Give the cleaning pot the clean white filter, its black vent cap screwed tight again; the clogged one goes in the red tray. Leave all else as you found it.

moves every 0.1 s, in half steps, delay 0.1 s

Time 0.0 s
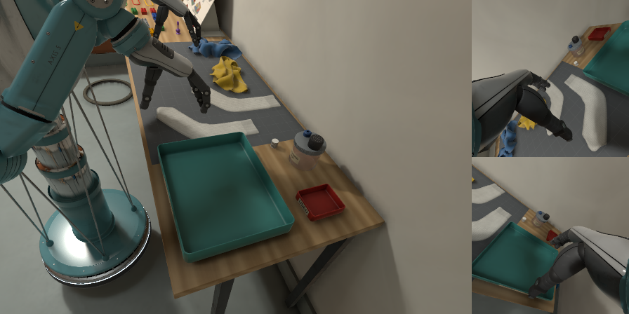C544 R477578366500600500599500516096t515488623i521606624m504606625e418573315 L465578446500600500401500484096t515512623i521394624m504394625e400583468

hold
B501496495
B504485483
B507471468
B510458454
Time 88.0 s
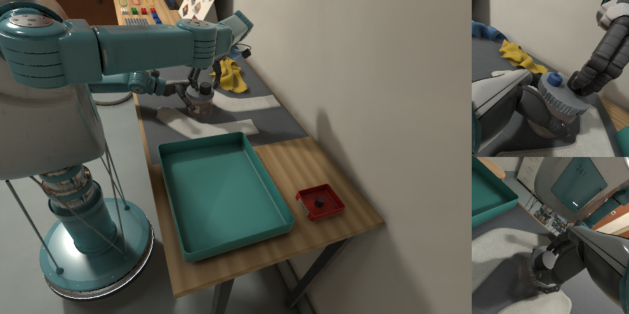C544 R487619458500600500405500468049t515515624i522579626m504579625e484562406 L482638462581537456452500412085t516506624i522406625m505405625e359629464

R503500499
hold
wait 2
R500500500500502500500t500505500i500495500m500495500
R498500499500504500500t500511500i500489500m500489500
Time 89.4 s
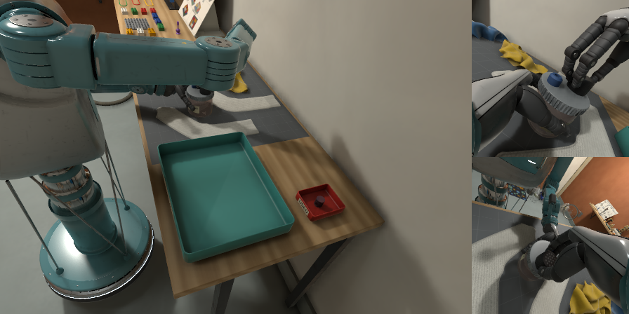C544 R487619458501600499418501557033t515524624i522571625m504572625e498561378 L482638462581537456452500412085t516506624i522406625m505405625e359629464

R501500503502598501500e517460430
R503500504502584501500t503532489
R504500502500578500500e503436477
R504500502500572500500
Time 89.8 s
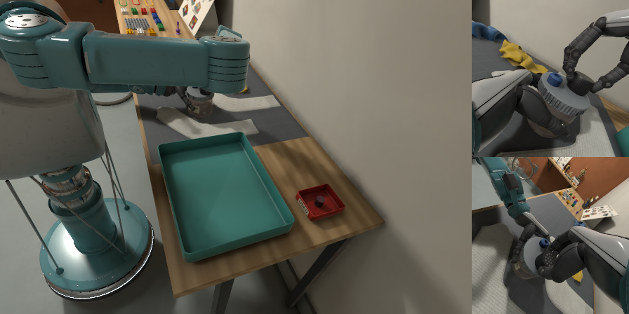C544 R487619458500600499469501595032t516524624i521571625m504571625e501551367 L482638462582537456452500412085t516506624i522406625m505405625e359628464

R503500499500566500500e499468493
R503500499501566498500
R503502499501572498500
R504500502501580498500
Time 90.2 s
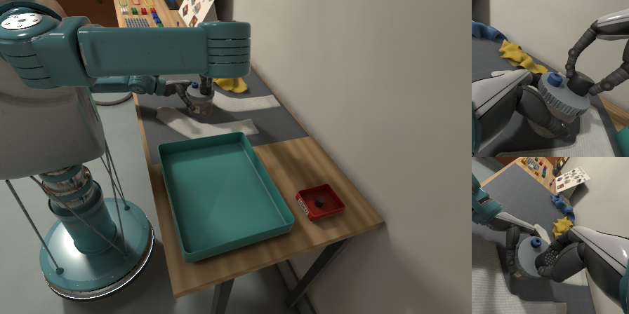C544 R487619458500600499517501599032t516524624i521571625m504571625e501547367 L482638462581537456452500412085t516506624i522406625m505405625e359628464

R504500502500590500500
R504500502500600500500
R504500500501606498500e483516572
R504500500501610498500
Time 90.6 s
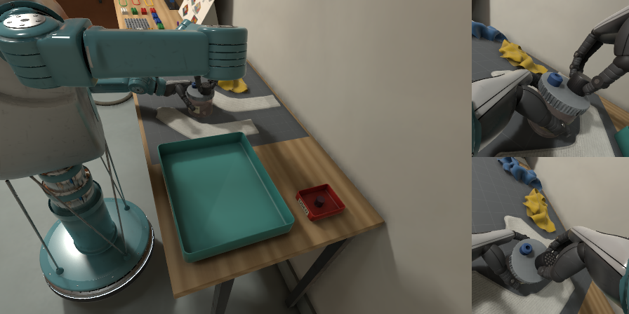C544 R487619458499600500576501565032t516523624i521571625m504571625e499552377 L482638462581537456452500412085t516506624i522406625m505405625e359628464

R504500500501612498500e468516589
R504500500500610500500t501533488i500478493m501489497
R505500498498610499500e459522580
R504500497498610499500e454506578
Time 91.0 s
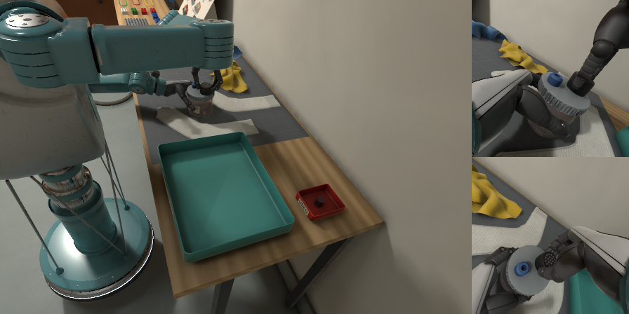C544 R487619458499600501600501491032t513523624i523570625m504571625e492556395 L482638462581537456452500412085t516506624i522406625m505405625e359628464

R504500497498610499500e452490572
R504500497498610499500t507533488m500488496e452498563 Lt499467502i498527499m500515499
R502500496498600499500t511533488m500487495
R500500496498566499500t515533488i496482494
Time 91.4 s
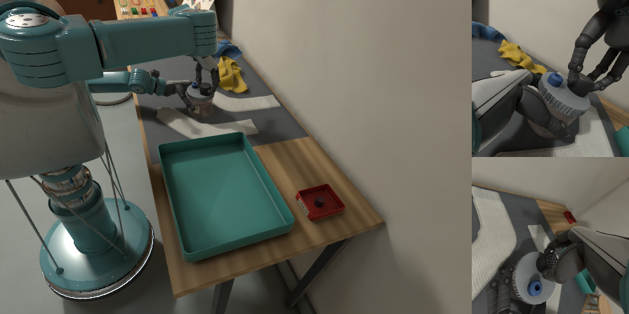C544 R488619458500600500566500424030t502525622i525567625m505573626e482557408 L482638461581537455451500413086t514507624i522407625m505405625e359628464

R500500500500478500500t521533489m499485495 L500500500500500500500
hold
Rt522534489i497481494m499486496
hold
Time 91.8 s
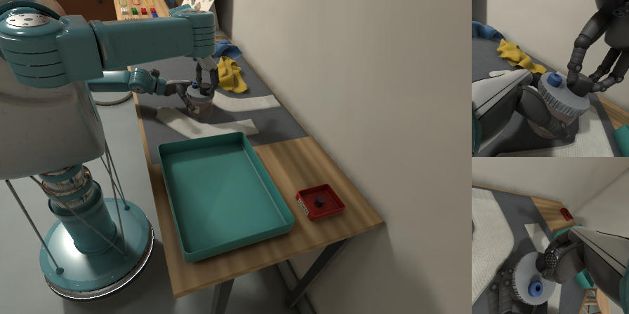C544 R488619458500600500573500432032t507523623i522569625m503571625e483557407 L482638461581537454450500413086t515507624i521407625m505405625e359628466

hold
R502500501502506501500t520533488i498481494m501489496e498492504
R502500501502508501500t520531489i498482494e495488509
R502500501500510500500t521530490e494488508 Lt501467503m501514499
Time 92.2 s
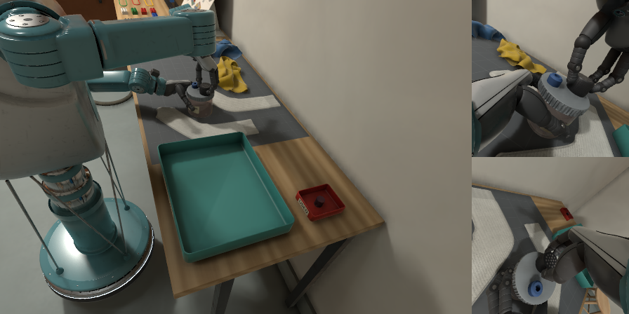C544 R488619458500600500572500431032t507523623i523569625m504571625e483555407 L482638461581537454450500413085t515507624i521407625m505405625e359628466

R504500502500508500500t521531489m500489496e494492508
Rt522532489i497482494e496492503
hold
hold
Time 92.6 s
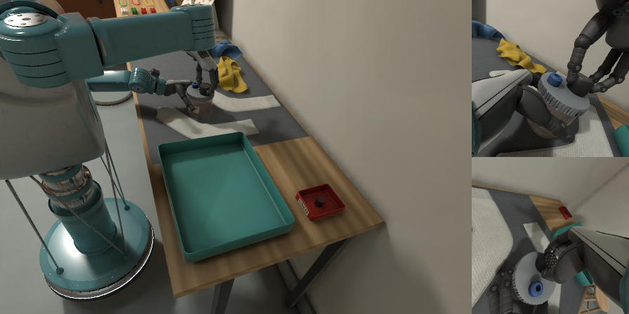C544 R488619458500600500571500429032t507523624i523569625m504571625e483554408 L482638461580537453450500413086t515507624i522407625m505405625e359628466

R503498504t517525493i498486496m500491497
Rt506508499i499495499m500497499 L500498500
Rt500499500i500501500m500501500e496490503
R502498501t501499500m500501500
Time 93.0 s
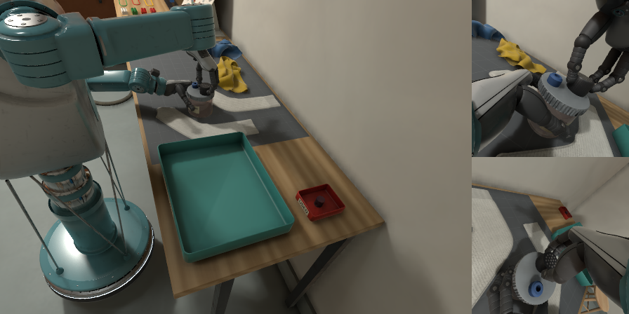C544 R488619458500600500570500429035t506522623i523570625m504573626e482553408 L482638462580537454450500413086t515507624i522407625m505405625e359628466

R500498500500504500500t501499500i500502500m500502500
R500496500t501499500i500502500m500502500
R500482500t502494500i500506500m500505500
R501466498t506489500i499510500m500509500e502470496 Lt502467503i498527499m500514499
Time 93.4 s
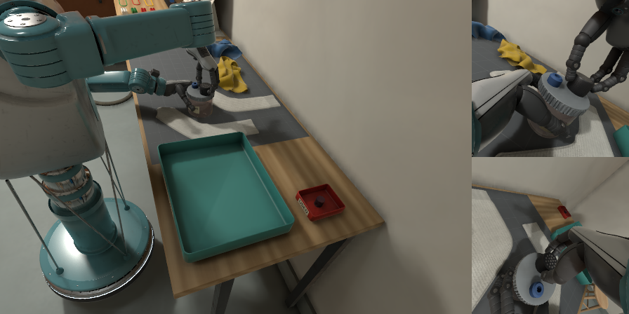C544 R488616458500600500569500428044t508517624i523575625m504577626e482552408 L483638462581537455451500413086t515507624i521407625m505405625e359628465

R503460490500492500500t507491500i499508500m500507499e508456488
R506462479500484500500t506496500m500503499e514448476 L500496500
R512466463500474500500t503500501i499501500e527450455 L500488500
R516468450500466500500m500499500e537454436 L498476504
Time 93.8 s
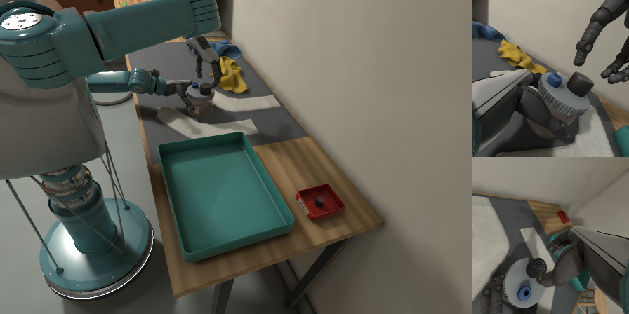C544 R489609454500600501577500436055t514511624i522581625m504582625e485541403 L482637462581537455451500413086t515507624i520407625m504405625e359628465

R519472440499464502500e538454425 L493462514500498500500
R520474438499464502500t501501500e530446423 L486452531500496500500e496494512
R518478437500462500500e525452423 L478446552500494500500e489496544
R519482440500462500500e524464418 L474448565500494500500
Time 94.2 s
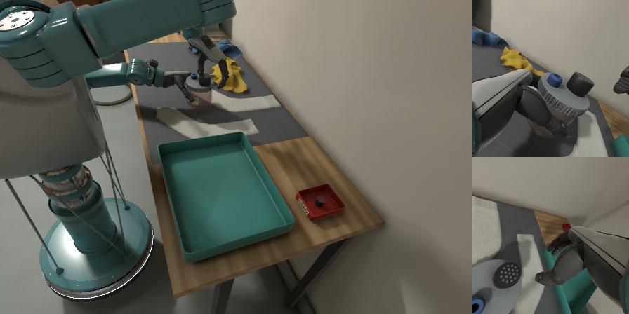C544 R494604440500600501593500462054t515512624i521581625m504581625e492531387 L479627470582538457454500411086t515507624i520407625m504405625e358627470

R517482448500462500500e520476421 L473448571501492498500
R515484454500464500500e519490422 L473456567500492500500
R511488461498464499500e517502430 L476466557500494500500
R510490471498466499500e515506436 L480476548500494500500
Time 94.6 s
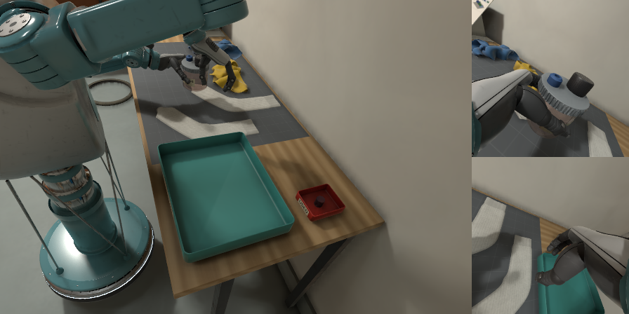C544 R496601431500600501599500485054t515512624i521581625m504581625e496529371 L474619482584537461458500409086t515507624i520407625m504405625e354624481

R507492481500476500500e508504453 L486486536
R505492487500486500500e503496468 L493492523
R502494492 L496496512
hold
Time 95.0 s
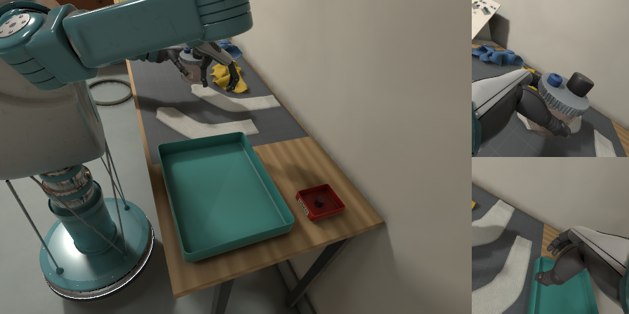C544 R498599428500600501600500498054t515512624i521581625m504581625e497529363 L473618487585538462459500409086t515507624i520407625m504405625e353623484

hold
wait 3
R498500499 L501500498
hold
hold
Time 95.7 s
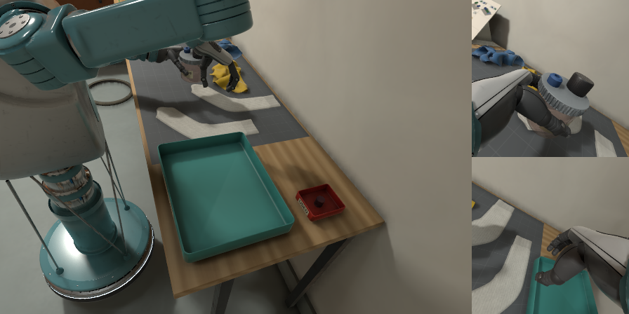C544 R497599428500600500600500498054t515512624i521581625m504581625e497529364 L473618487585537463460500409086t515507624i520407625m504405625e353623484

hold
B500499497
B500497490
B500494479
B499491467
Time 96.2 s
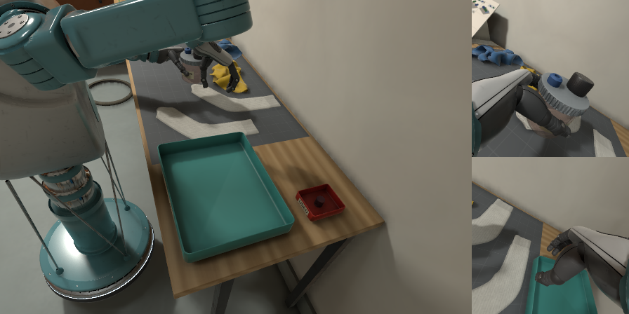C544 R499599424500600500600500494054t515512624i521581625m504581625e497529359 L476618483584537460457500410086t515507624i520407625m504405625e356623484

B499488456
B499485447
B499483439
B498481432
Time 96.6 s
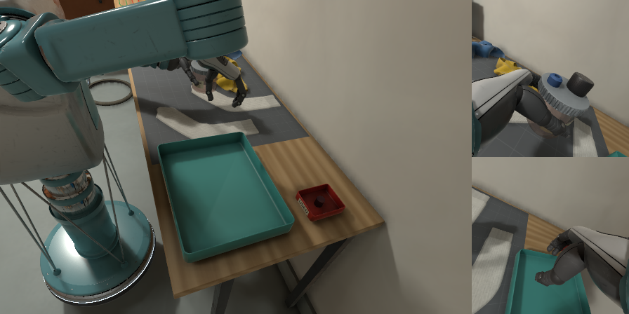C544 R504599403500600500598500481054t515512624i521581625m504581625e492529335 L490618465578537449445500416086t515507624i520407625m504405625e373623480

B498480428
B498479425
B498478423
B497478422
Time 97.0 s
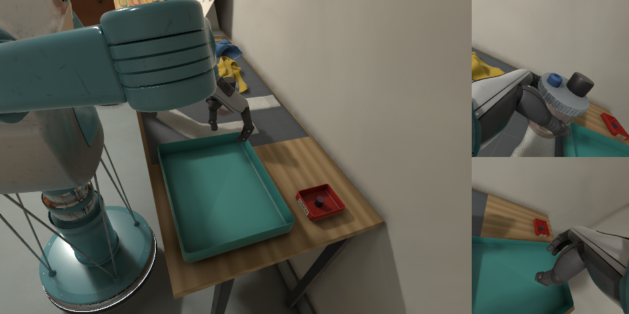C544 R506599361500600500590500457054t515512624i521581625m504581625e480529302 L508618425562537431426500433086t515507624i520407625m504405625e397623471

B497479424
B498481428
B499482434
B499484441
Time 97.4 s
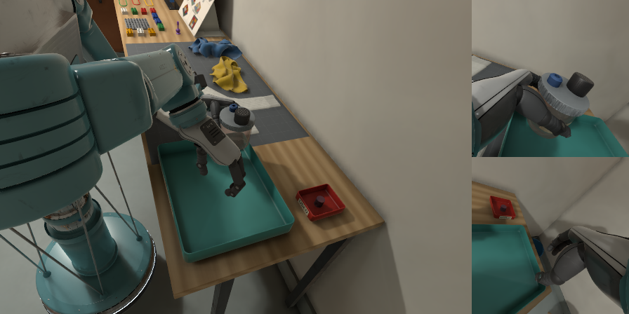C544 R499599325500600500579500438054t515512624i521581625m504581625e460529274 L515618387546538419413500451086t515507624i520407625m504405625e417623456

B499486449
B499488458
B499491468
B499494479
